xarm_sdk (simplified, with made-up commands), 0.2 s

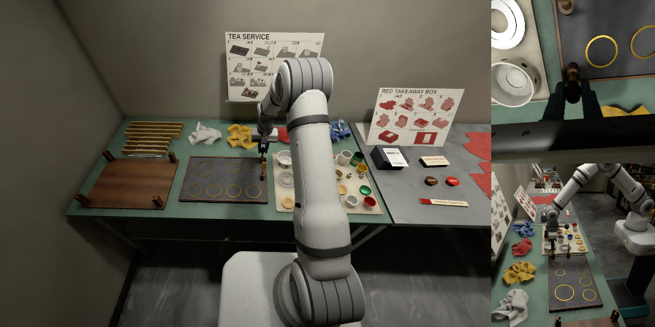R 644 85 112, 0 0 -100, 1 100 0, 20. Base. Camera -1 152 806, 63 1 -78, 2 -100 0
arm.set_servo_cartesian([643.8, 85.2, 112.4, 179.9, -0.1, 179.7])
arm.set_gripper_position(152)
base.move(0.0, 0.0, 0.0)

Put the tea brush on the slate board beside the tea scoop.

arm.set_servo_cartesian([644.1, 85.2, 110.1, 179.9, -0.7, 179.2])
arm.set_gripper_position(245)
base.move(0.2, 0.0, 0.0)
